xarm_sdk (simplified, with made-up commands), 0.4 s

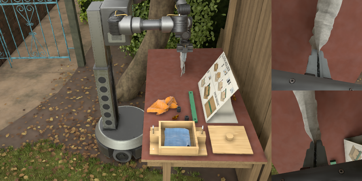R 506 -73 961, -1 0 -100, 100 2 -1, 2. L 502 166 961, -1 0 -100, -100 -3 1, 2. Base. Camera 359 -1811 1968, -10 80 -59, 99 9 -5
right.set_servo_cartesian([505.7, -72.9, 960.6, -179.5, -0.3, 91.4])
right.set_gripper_position(17)
left.set_servo_cartesian([502.4, 165.6, 960.6, 179.6, 0.1, -88.5])
left.set_gripper_position(16)
base.move(0.0, 0.0, 0.0)

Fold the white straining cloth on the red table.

right.set_servo_cartesian([455.2, -114.1, 965.4, -175.5, -0.1, 91.4])
right.set_gripper_position(39)
left.set_servo_cartesian([451.8, 124.6, 965.5, 175.4, 0.3, -88.7])
left.set_gripper_position(31)
base.move(-0.1, 0.0, 0.0)
